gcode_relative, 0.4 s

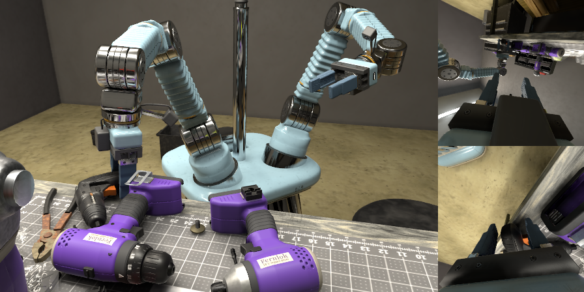R 398 -541 17, -6 -8 -99, 100 -6 -6, 60. L 445 -82 150, 4 -98 -21, 100 4 0, 50. Camera 1037 -686 366, -80 45 -40, 49 87 -1

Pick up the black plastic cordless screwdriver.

T1 G91 G1 X0.1 Y-0.3 Z0.0 A0.1 B0.2 C0.0 S26.9
